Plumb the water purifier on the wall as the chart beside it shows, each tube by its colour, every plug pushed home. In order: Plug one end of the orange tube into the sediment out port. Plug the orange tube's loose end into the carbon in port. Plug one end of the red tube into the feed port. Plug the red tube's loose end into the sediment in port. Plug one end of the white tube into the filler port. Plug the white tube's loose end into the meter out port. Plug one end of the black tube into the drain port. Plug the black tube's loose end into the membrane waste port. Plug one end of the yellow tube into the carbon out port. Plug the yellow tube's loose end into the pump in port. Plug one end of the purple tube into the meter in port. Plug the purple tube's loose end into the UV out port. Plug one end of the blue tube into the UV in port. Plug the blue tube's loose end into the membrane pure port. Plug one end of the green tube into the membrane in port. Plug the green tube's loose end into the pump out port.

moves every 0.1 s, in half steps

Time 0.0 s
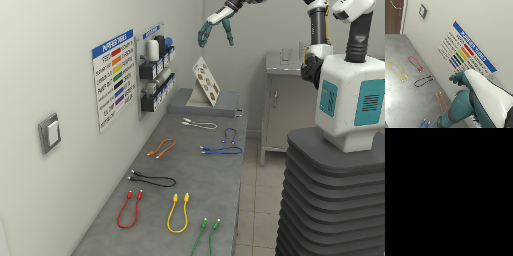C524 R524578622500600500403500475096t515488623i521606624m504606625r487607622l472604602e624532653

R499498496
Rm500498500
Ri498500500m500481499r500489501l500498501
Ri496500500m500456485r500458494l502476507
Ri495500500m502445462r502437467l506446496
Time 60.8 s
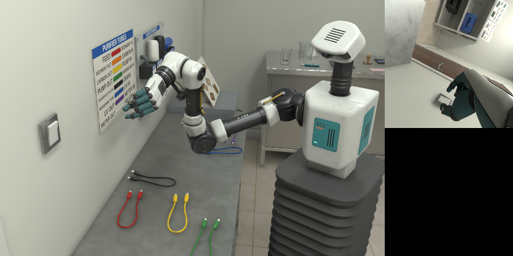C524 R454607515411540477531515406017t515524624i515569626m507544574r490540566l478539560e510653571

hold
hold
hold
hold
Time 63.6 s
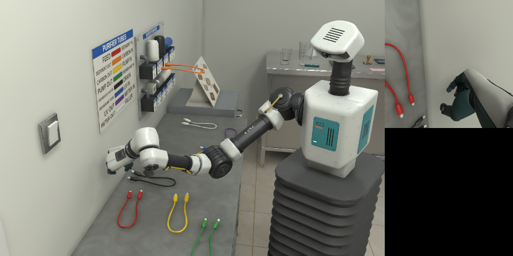C524 R437681553493572569403512478017t515524624i515569626m507544574r490540566l478539560e524674562

R521564538520548518500
R520564534520538519500
R516568527518528517500
R510564517510516511500
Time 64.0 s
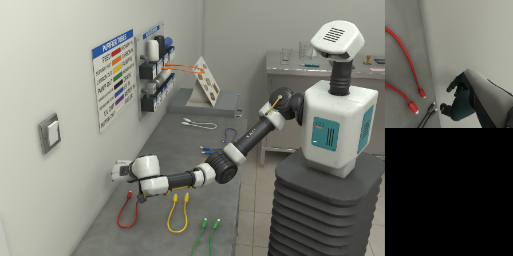C524 R440694560503562578400501504017t515524624i515569626m507544574r490540566l478539560e528680561

R504552509
R503528505
hold
hold
hold
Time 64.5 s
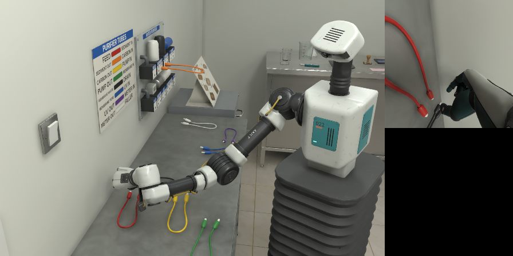C524 R440700561504562578400500505017t515524624i515569626m507544574r490540566l478539560e530682562

R501516502502500500500
R502536507
R504548509
R502542509
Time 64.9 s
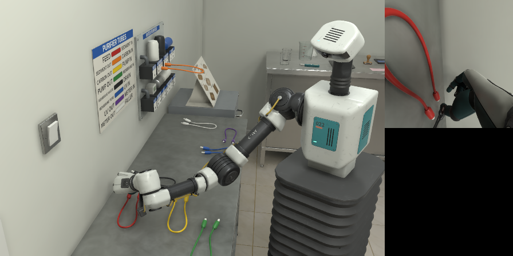C524 R440707562504561579400500505017t515524624i515569626m507544574r490540566l478539560e531683563

R502534507
R503524505
R503512503
hold
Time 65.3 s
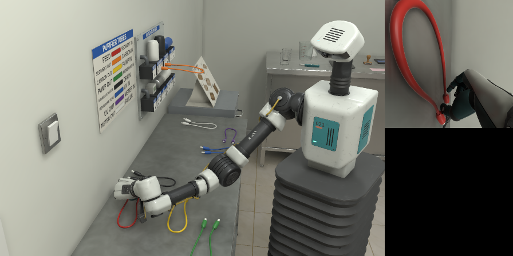C524 R440713563504562579400500505017t515524624i515569626m507544574r490540566l478539560e532684563

hold
Ri500499500
Rt501511498i501489497m500500499r500500499l501500499
Rt502522494i503478493m500500497r500500497l501500497
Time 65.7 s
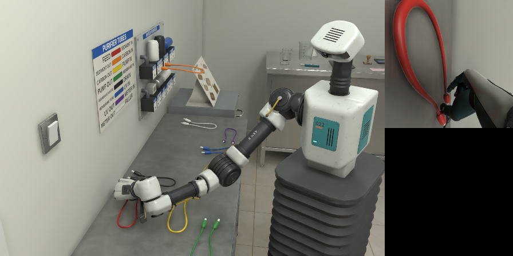C524 R440713563504562579400500505013t515527624i516566625m507544574r490540566l478539560e532684563

Rt502525492i503476492
Rt503523491i504478491m500500497r500500497l501500497
Rt503527488i505475488m500500497r500500497l501501497
Rt503529486i505473486m500500497
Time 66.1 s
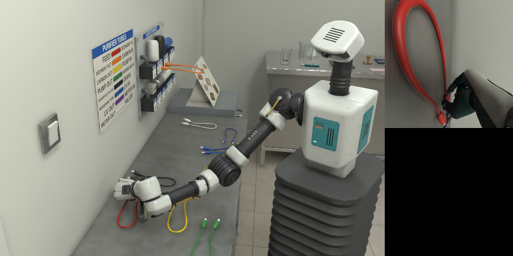C524 R440713563504562579400500505002t516534623i516559623m507544570r490540562l479539556e532684563

Rt504530485i506472485m500500497r500500497l500500498
Rt504532484i506469483m500500497l500500498
Rt505533484i506468483m500500497r500501497l500500498
hold
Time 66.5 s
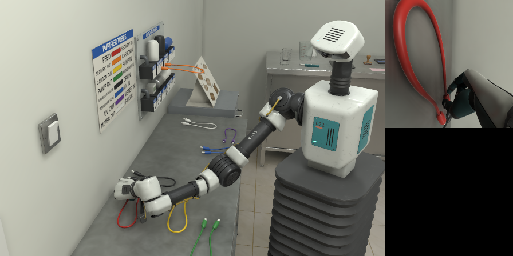C524 R440713563504562579400500505002t515535623i516559624m507544566r490540558l479540553e532684563

Rm500500497l500501498
hold
Ri507468482m500501498r499501499l500501499
hold
hold
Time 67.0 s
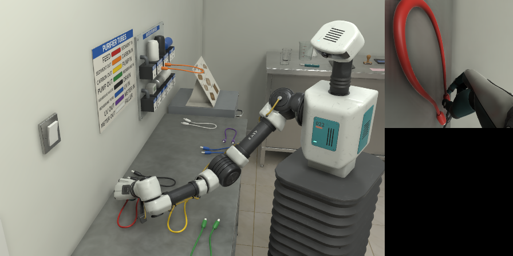C524 R440713563504562579400500505002t515535623i516559624m507545563r490541557l478541551e532684563

R519486497r500502499l500501500
R537474491
R557462469
R568452445500498500500
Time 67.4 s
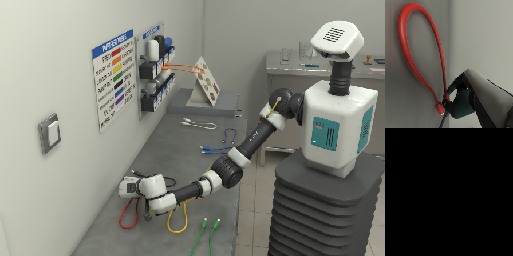C524 R446709560503562578400500504002t515535623i516559624m507545563r490543556l478542551e535687564

R570440421499496496500
R558428409497492489500
R525408411493480480500
R491396423489468470500
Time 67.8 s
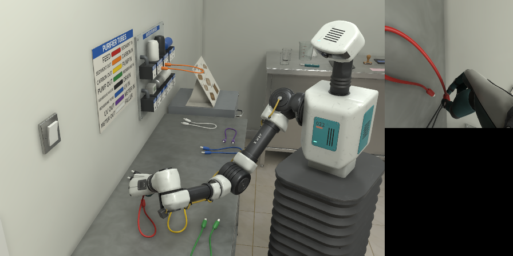C524 R457695543502564577400507497002t515535623i516559624m507545563r490543556l478542551e539686553

R465386435487458468500
R456386447489452470500
R454382455490448475500
R459382459488446481500
